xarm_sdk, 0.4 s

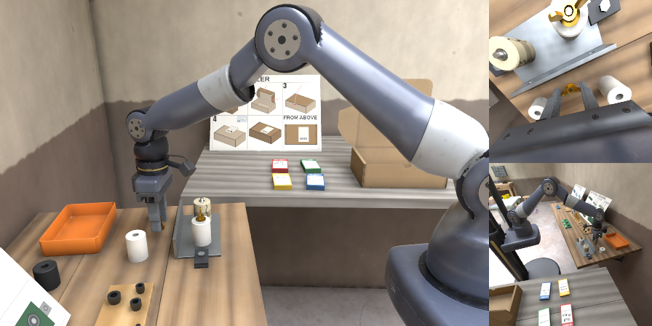R 585 -307 843, 0 1 -100, 20 98 1, 37. Base. Camera 482 437 1253, -11 -93 -35, -99 13 -1
arm.set_servo_cartesian([585.2, -307.3, 842.7, 179.5, -0.1, 168.7])
arm.set_gripper_position(288)
base.move(0.0, 0.0, 0.0)

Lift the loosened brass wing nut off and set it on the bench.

arm.set_servo_cartesian([585.0, -307.7, 816.0, 179.6, 0.1, 168.8])
arm.set_gripper_position(212)
